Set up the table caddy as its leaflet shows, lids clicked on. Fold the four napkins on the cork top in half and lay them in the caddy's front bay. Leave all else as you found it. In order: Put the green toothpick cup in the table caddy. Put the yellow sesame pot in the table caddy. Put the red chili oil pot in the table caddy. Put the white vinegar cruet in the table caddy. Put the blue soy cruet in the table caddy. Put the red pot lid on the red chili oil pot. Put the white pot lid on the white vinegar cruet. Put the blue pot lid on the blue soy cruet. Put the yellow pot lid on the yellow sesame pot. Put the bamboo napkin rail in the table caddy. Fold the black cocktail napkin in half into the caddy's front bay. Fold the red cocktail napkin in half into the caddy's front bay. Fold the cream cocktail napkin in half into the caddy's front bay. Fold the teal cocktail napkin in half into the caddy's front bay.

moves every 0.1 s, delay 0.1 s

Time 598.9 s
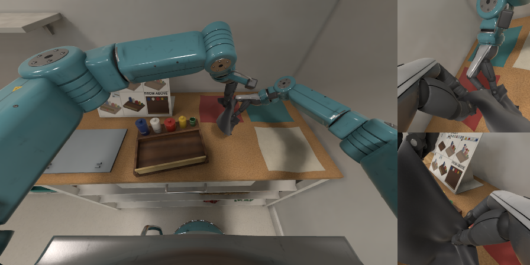C552 R536607351450577459436500577000t516542626i523552626m502547625e599564286 L525577342501600502452502412000t514462626i520448626m507450627e441535303 E500552

R500500499
R500501499
hold
hold
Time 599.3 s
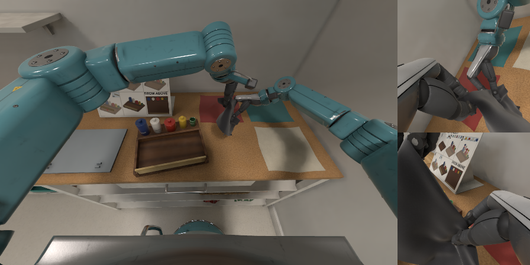C552 R536608350450577459437500577000t516542626i523552626m502547625e599564285 L525577342501600502452502412000t514462626i520448626m507450627e441535303 E500552

hold
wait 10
R500500499501500499500t502531487i496480491 L499500499500499500500t504470487i500518492m498512494
R500499498501500498500t502529488m503492496 L497501498500498500500t503472488i500517493
R501499498502501497500i496481491m502493496 L494502497500497500500m500511494
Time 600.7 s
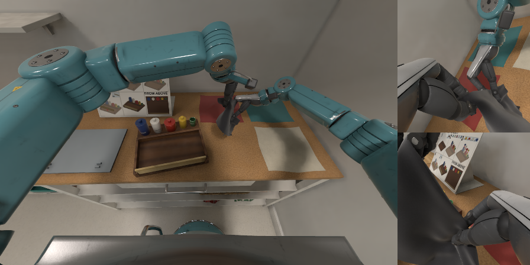C552 R536608350451577460437500577000t516542626i523552626m502547625e600564285 L525577341501600502452502412000t514462626i519448626m505450627e441535303 E500552

R501498497504501496500t502528489i497481492 L492503497500496500500t504474489i501517493m503508496
R502497496505501494500t501527489 L490504496499495500500i501516493
R503495495506501493500 L488505495499493500500
R503494495506501492500 L487506494500492500500t502475490
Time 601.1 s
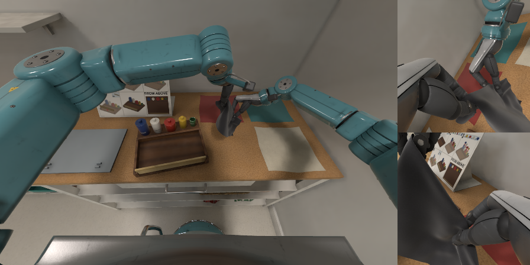C552 R537607349455582464438500578000t515542626i521553626m502547625e603562283 L522578340501600501458502409000t515461625i517448626m505452626e439536303 E500552

R503494494507501491500 L486507494500492500500i500516493e491499500
R503493493507501491500t503526490m502494497 L486509494500493500500
R502491493507501491500 L486509495500493500500
R502490493507501491500i499482493 L487510495499492500500t499476490i495515494
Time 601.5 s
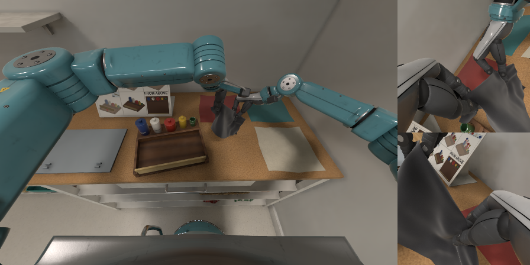C552 R539604346467591475439500579000t515542626i520552626m503546625e610556280 L515581337501600502469502405000t519461625i525448626m505456625e433536303 E500552

R501490493507501491500e509484495 L487511495499492501500
R501490492507502491500 L488512495500492501500
R500489492507502491500 L489512495500492500500i498516493
R499490492507501491500 L489513495500492500500
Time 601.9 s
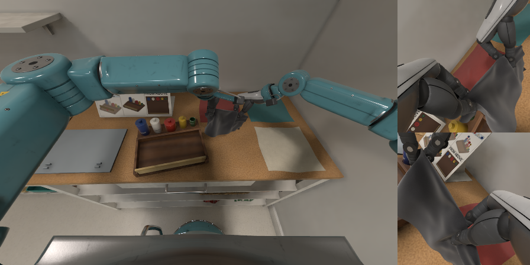C552 R540600344480597485441500581000t517541626i526551626m503546625e613550278 L510586335500600501481501402000t518460625i521447626m505456624e431539303 E500552

R497490492507501491500 L489513495500492500500
R497491492506501491500 L491512496500492500500
R497492493505501492500 L493510496500493500500
R497494495504501494500 L495508497499494501500
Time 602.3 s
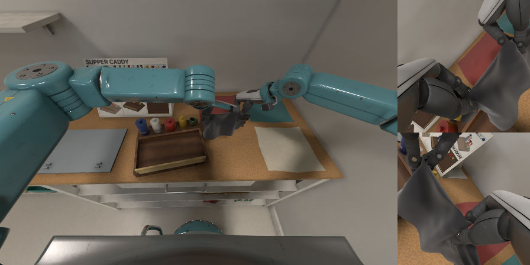C552 R540597341491599494442499582000t517542626i526551626m503546625e614548278 L506591334500600501491501400000t519460625i525448626m505456624e430541302 E500552

R497495496504501495500 L496507498500496501500
R498496497503500496500 L498505499500497500500
R499498497 L498503499
R500499499500500499500 L499501499500499500500
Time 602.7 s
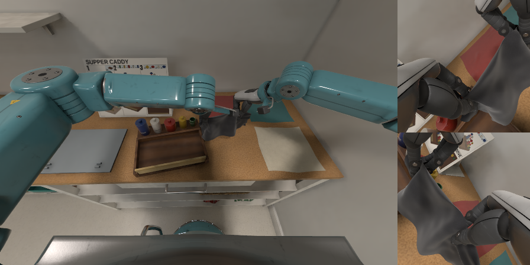C552 R539594340499600500443499582000t517542626i526551626m503546625e613546279 L504594333500600501498501400000t519459625i525448626m505456624e430543302 E500552

R500500500
hold
hold
hold
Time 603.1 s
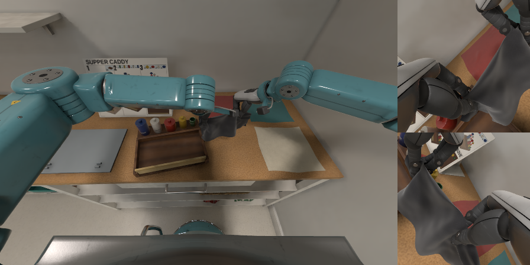C552 R539594339500600500443500582000t517542626i526551626m503546625e613546279 L504594332500600501499501400000t519459625i525448626m505456624e430543302 E500552

hold
hold
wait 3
B497502500
B488509500
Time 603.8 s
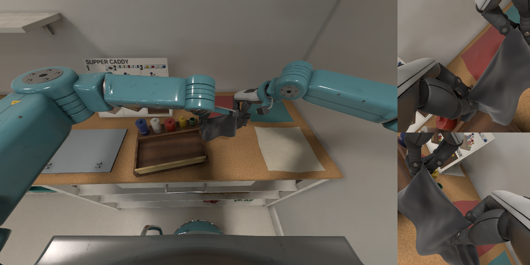C552 R539594339500600500443500582000t517542626i526551626m503546625e613546279 L504594332500600501499501400000t519459625i525448626m505456624e430543302 E500552

B475518500
B464524500
B460527500
B464525500
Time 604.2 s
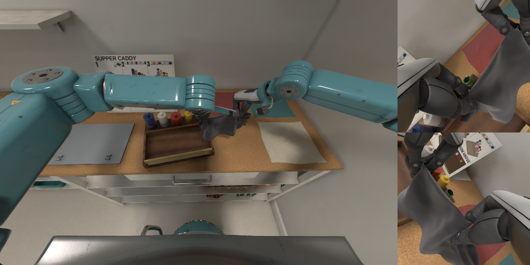C552 R539594340500600500443500582000t517542626i526551626m503546625e613546279 L504594332500600501499501400000t519459625i525448626m505456624e430543303 E500552

B474519500
B487509500
hold
hold
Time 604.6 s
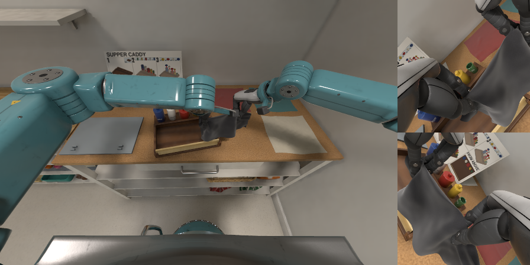C552 R539594340500600500443500582000t517542626i526551626m503546625e614546279 L504594333500600501499501400000t519459625i525448626m505456624e431543303 E500552

hold
hold
hold
hold
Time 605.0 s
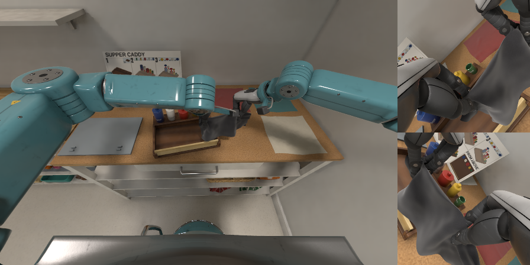C552 R539594339500600500443500582000t517542626i526551626m503546625e613546279 L504594332500600501499501400000t519459625i525448626m505456624e430543302 E500552

hold
hold
hold
hold
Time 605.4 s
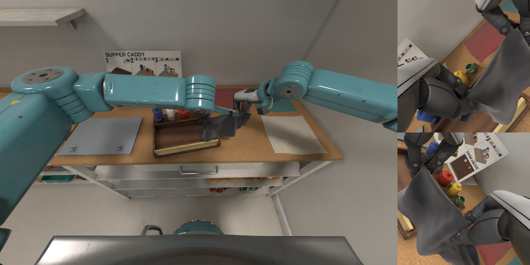C552 R539594339500600500443500582000t517542626i526551626m503546625e613546279 L504594332500600501499501400000t519459625i525448626m505456624e430543302 E500552

hold
hold
hold
hold
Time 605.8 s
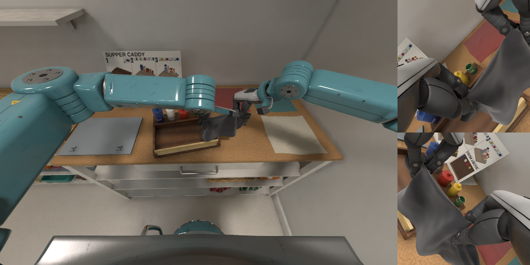C552 R539594339500600500443500582000t517542626i526551626m503546625e613546279 L504594332500600501499501400000t519459625i525448626m505456624e430543302 E500552

hold
R498500498 L498500498
R496500496 L496500496500499500500
R493501492 L493501493
R490501489500499500500 L490502491499498500500
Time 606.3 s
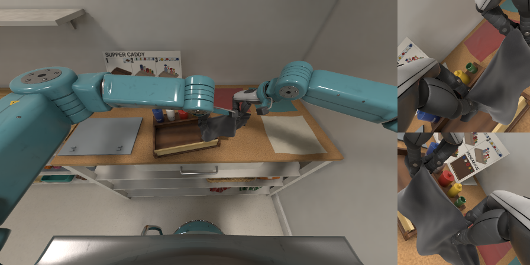C552 R538594339500600500443500582000t517542626i526551626m503546625e613546279 L503594332500600501499501400000t519459625i525448626m505456624e429543302 E500552

R486502487 L486502488499498500500
R484502485 L484502485499498500500
R481502483 L481502484500497500500
R479502483499499500500 L479502485500497500500
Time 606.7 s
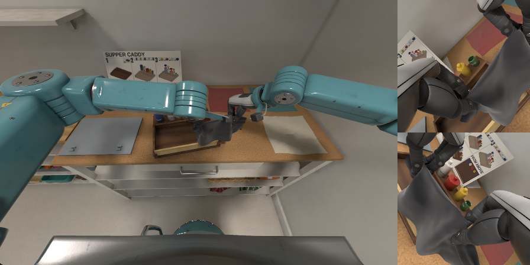C552 R532595333500600500442500582000t517542626i526551626m503546625e612547280 L498595326500600500502500400000t519459625i525448626m505456624e424544301 E500552

R477502485 L477503487
R476502487 L476503488e477499493
R475503488 L475503489e476498492
R475503489 L475502491e475499491
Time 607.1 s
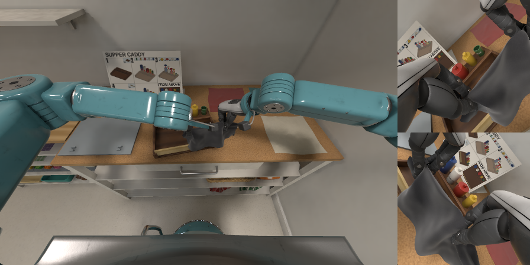C552 R522596326500600500442500581000t517542626i526551626m503546625e605549285 L487596320500600501504501400000t519459625i525448626m505456624e413545298 E500552

R474503490 L474503491e475501489
R474502491 L474503491e475500488
R474502491 L475503491
R474503491 L475503491
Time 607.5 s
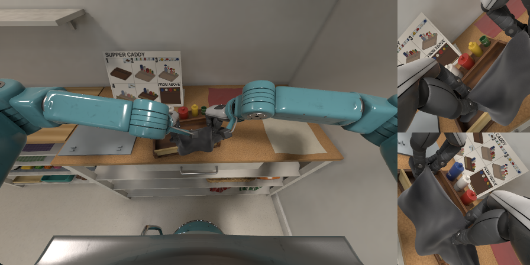C552 R512597323500600500442500581000t517542626i526551626m503546625e599550290 L477597317500600500504500400000t519459625i525448626m505456624e405545294 E500552

R474504491 L475504492
R474506491e476502511 L475506492
R476510492 L477511493
R479514494 L480516495
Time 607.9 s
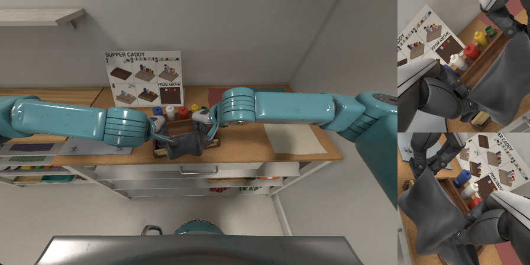C552 R501599319500600499442500581000t517542626i526551626m503546625e589552295 L466599313500600500504500400000t519459625i525448626m505456624e394546288 E500552

R485520498 L486521499
R490523503 L492523504
R496524509 L497524510e500507498
R500523514501500500500 L500521515
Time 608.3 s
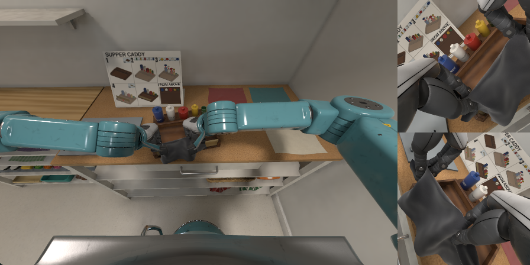C552 R494606318500600499442500581000t517542626i526551626m503546625e582557296 L460607313500600500504500400000t519459625i525448626m505456624e388550282 E500552

R503519519 L503518519
R504517521 L504516521
R505513524 L505513524500500500500
R506511524 L506510524
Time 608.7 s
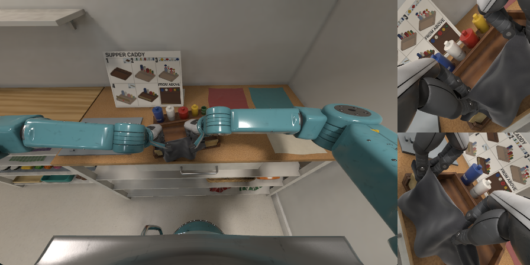C552 R494615325500600500442500581000t517542626i526551626m503546625e581561295 L461616320500600500504500400000t519459625i525448626m505456624e390553284 E500552

R506508523 L506507523
R506506521 L506505520
R504504518e499496502 L504504517
R503503514 L504503513
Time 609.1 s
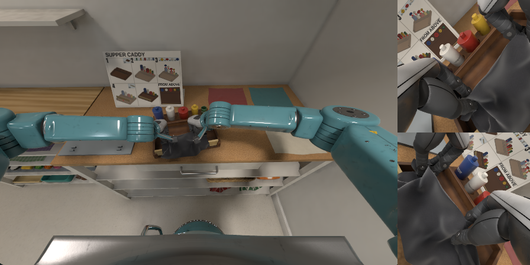C552 R497619335500600500442500581000t517542626i526551626m503546625e581561295 L463619330500600500504500400000t519459625i525448626m505456624e395555287 E500552

R502502509 L502502509e505498504
R502500506 L502501506
R501500503 L501500503
hold
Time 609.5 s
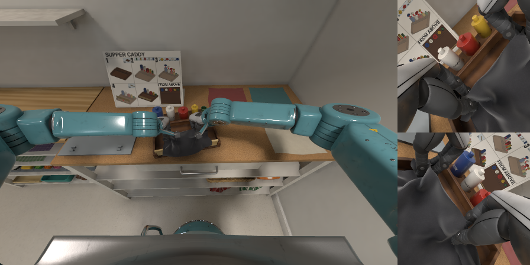C552 R498620340500600500442500581000t517542626i526551626m503546625e581560296 L465620334500600500504500400000t519459625i525448626m505456624e397554289 E500552

hold
hold
hold
R500500501 L500501502
R500501503 L500501503
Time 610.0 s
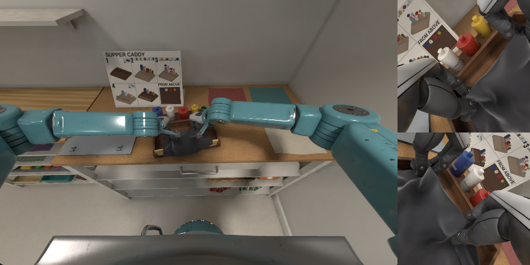C552 R498620340500600500442500581000t517542626i526551626m503546625e581560296 L465620334500600500504500400000t519459625i525448626m505456624e397554288 E500552

R500502506499500500500 L500502505
R499502508 L500502507499500500500
R499503510499500499500 L500503510
R500504512 L499503512499500500500
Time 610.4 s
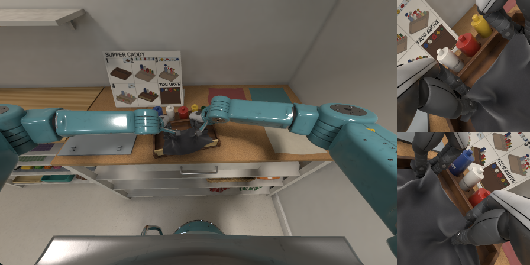C552 R498621343501600499442501581000t517542626i526551626m503546625e579560296 L465621338500600499504499400000t519459625i525448626m505456624e398554289 E500552

R500504513499500499500 L499505513
R499504514 L500505514499500499500
R499505515 L500505514
R499506514499500499500 L499505514499500500500
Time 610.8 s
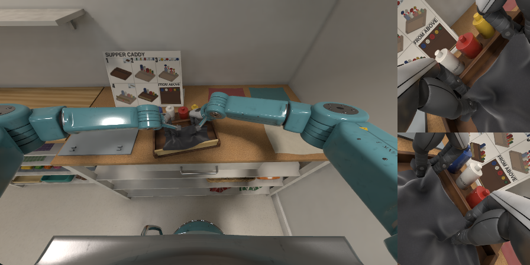C552 R498623349501600498442503581000t517542626i526551626m503546625e575561297 L464623343501600497504497400000t519459625i525448626m505456624e400555290 E500552

R498507513 L498506514
R498507513 L498507514499500500500
R498507513 L498507513
R498507513499500500500 L499507512499500500500e507499504
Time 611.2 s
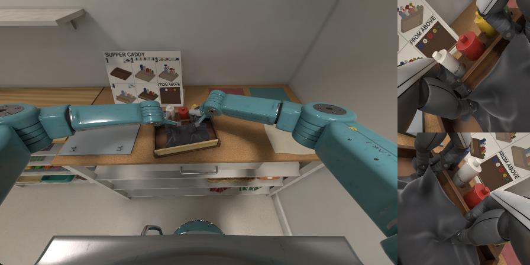C552 R497626355502600497442504581000t517542626i526551626m503546625e570562298 L464626349500600496504496400000t519459625i525448626m505456624e403556291 E500552

R498508511 L499508510
R499508509500500499500 L498508508
R500508505 L499508505
R499507502 L500507502
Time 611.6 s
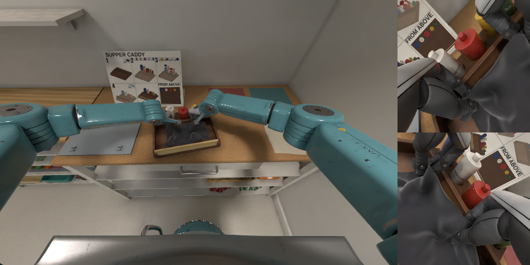C552 R497629358503600496442505581000t517542626i526551626m503546625e566563298 L463629352500600495504495400000t519459625i525448626m505456624e405557292 E500552

R500506500 L500505500
R501504500 L500503500
L500502500
hold
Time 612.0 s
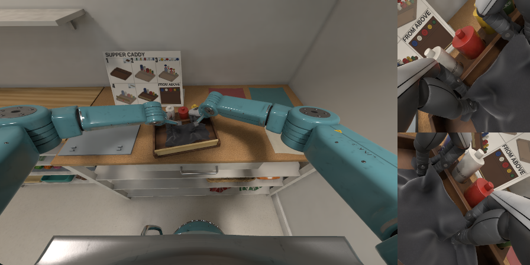C552 R497631358503600496442505581000t517542626i526551626m503546625e565564298 L463631353500600495504495400000t519459625i525448626m505456624e405558292 E500552

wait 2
Rt500523491i494486494m502496497 Lt498481492i495513494m499502498
Rt499508496i495496497m501505499 Lt497493496i496503497m499492500
Rt499491498i497510500m500516501 Lt496508499i497491499m499485501
Rt499485499i499514500m500513500 Lt497514500i499485501m500482502
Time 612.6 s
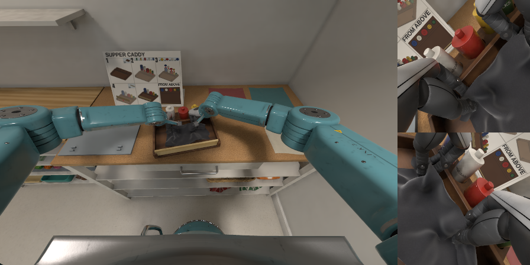C552 R497631358503600496442505581000t516543625i523554626m504550625e565564297 L463631353500600495504495400000t518459624i522446626m504453624e405558292 E500552

Rt500483499i498514499m500516500 Lt498516501i499487500m500483501
Rt500490500i499508499m501508500 Lt499509501i499493500
Ri499502499 Lt500503500i500499499m500495500
hold
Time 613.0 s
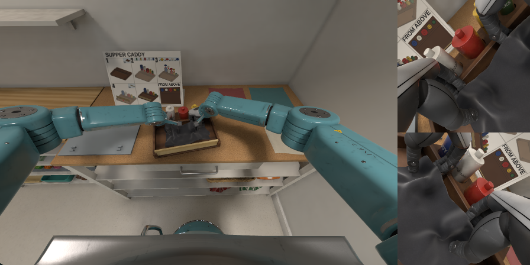C552 R497631358503600496442505581025t515527624i521567625m504566625e565564298 L463631353500600495504495400025t515473625i521433626m504435625e405558292 E500552

Li500501500
Rt500501500
Lm500499501
hold
hold
Lm500498501
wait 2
R499499501 L500499502499500500500
R499498503499500500500 L500498503
R499497505 L499497504m501498500
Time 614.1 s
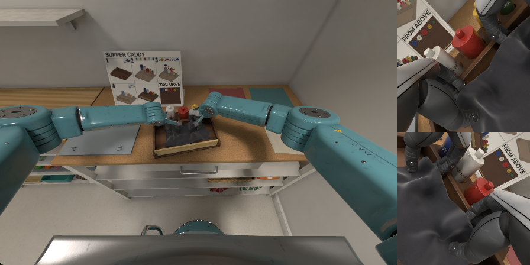C552 R497631359503600496442505581024t516527624i521567625m505567625e565564298 L463631353500600495504495400024t515473624i521434626m504434626e406558293 E500552

R498496506 L499495505499500499500
R498494506499500499500 L499493506
R499492506 L499491505499500500500m500497500
R499489505499500499500 L499489503498500500500m499500500
